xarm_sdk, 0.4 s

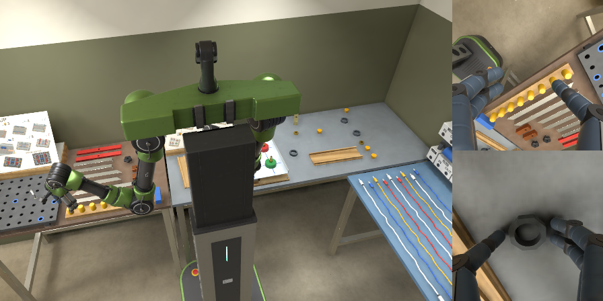R 515 -6 17, 0 -1 -100, -12 -99 1, 59, tips 0 -39 145, 12 38 147, -12 38 146. L 151 635 261, 0 0 -100, 67 74 0, 64, tips 0 41 145, 12 -40 146, -12 -40 146. Base. Camera -907 151 1423, 72 -15 -68, -23 -97 -2
right.set_servo_cartesian([515.3, -6.5, 17.1, 179.6, 0.2, -7.0])
right.set_gripper_position(400)
right.move_thumb(0.0, -38.7, 145.3)
right.move_index(11.5, 38.0, 146.6)
right.move_middle(-11.5, 37.5, 146.2)
left.set_servo_cartesian([151.3, 635.2, 260.9, -179.8, -0.1, 137.8])
left.set_gripper_position(430)
left.move_thumb(0.0, 41.0, 145.2)
left.move_index(11.5, -39.9, 146.5)
left.move_middle(-11.5, -39.9, 146.4)
base.move(0.0, 0.0, 0.0)

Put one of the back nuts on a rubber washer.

right.set_servo_cartesian([515.6, -6.5, 16.6, 179.7, 0.0, -7.1])
right.set_gripper_position(309)
right.move_thumb(0.0, -28.0, 143.9)
right.move_index(11.5, 29.8, 145.6)
right.move_middle(-11.5, 29.4, 145.2)
left.set_servo_cartesian([151.2, 635.3, 261.0, -179.8, -0.1, 137.8])
left.set_gripper_position(431)
left.move_thumb(0.0, 41.2, 145.2)
left.move_index(11.5, -39.7, 146.5)
left.move_middle(-11.5, -39.7, 146.4)
base.move(0.0, 0.1, 0.0)
